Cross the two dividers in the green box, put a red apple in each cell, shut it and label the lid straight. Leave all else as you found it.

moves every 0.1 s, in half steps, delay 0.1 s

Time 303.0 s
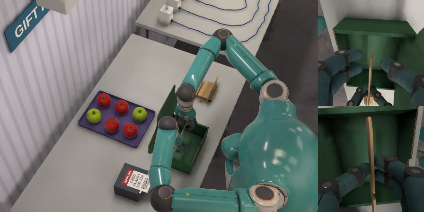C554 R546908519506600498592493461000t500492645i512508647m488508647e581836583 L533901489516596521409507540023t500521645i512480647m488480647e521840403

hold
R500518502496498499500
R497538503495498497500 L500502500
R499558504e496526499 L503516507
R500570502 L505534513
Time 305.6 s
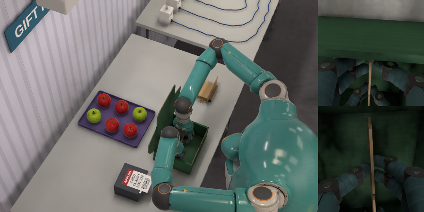C554 R546931519508600495592491462000t500492645i512508646m488508646e579849582 L537929498516596521409507540004t500512645i512491647m488491647e523857412

Lt500499500i500501500m500501500
Lt500496498i500503498m500503498
Lt500492496i500506497m500506497
Lt500490495i500508496m500508496
hold
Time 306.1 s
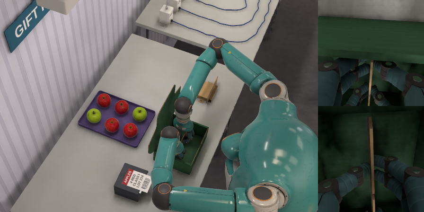C554 R545931519508600495592491462000t500492645i512508646m488508646e579849582 L537929498516596521409507540000t500510645i512493647m488493647e523857412

Rt500508497i500494498m500494498 Lt500490496i500508497m500508497
Rt500503499i500498499m500498499
Rt500499500i500501500m500501500
Rt500498500i500502500m500502500
Rt500497500i500503500m500503500
Rt500496500i500504500m500504500
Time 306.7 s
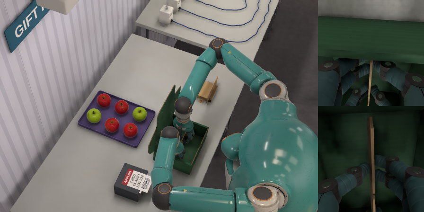C554 R546931519508600495592491462002t500491646i512510647m488510647e579849582 L537929498516596521409507540000t500509645i512494647m488493647e523857413

Rt500491500i500507500m500507500
Rt500493500
Ri500504500
hold
R500498500
R500484500
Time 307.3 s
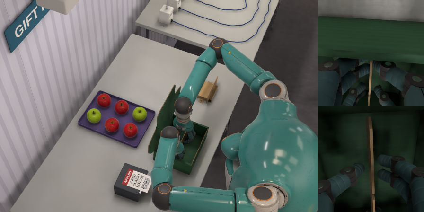C554 R546931519508600495592491462017t500482646i512517647m488517647e579849582 L537929498516596521409507540000t500509645i512494647m488494647e523857413

R500466500
R501440504
R507424514t500497500i500503500m500503500
R524430542e549448529
R539450574e581452544
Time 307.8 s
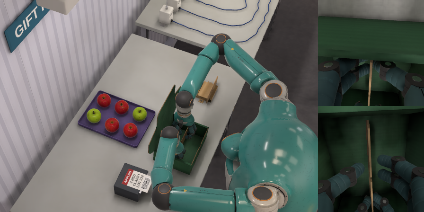C554 R546919521507600495592491462018t500482646i512517647m488517647e582842584 L537929498516596521409507540000t500509645i512494647m488494647e523857412

R551474595
R554490602
R553496604502500500500
R553496604
R553496604
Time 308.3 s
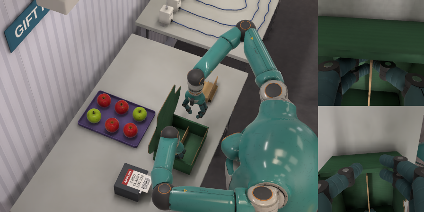C554 R559912545507600496592492462023t500479646i512520647m488520647e609833596 L537929498516596521409507540000t500509645i512494647m488494647e523857412

R556496602502502500500
R553494604
R552494601
R549496594
R542498581502500500500
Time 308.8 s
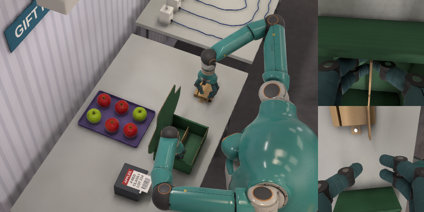C554 R573911574506600496592493461023t500479646i512520647m488520647e636825596 L537929498516596521409507540000t500509645i512494647m488494647e523857412

R532498560
R520498539
R510498521
hold
hold
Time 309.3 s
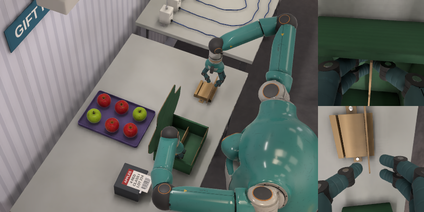C554 R581910588506600497592493461023t500479646i512520647m488520647e645821593 L537929498516596521409507540000t500509645i512494647m488494647e523857412

hold
hold
R500514500t500503500i500497500m500497500
R498530500t500505498i500497499m500497499
R498548500t500503500i500497500m500497500
R500560500t500504498i500497499m500498499
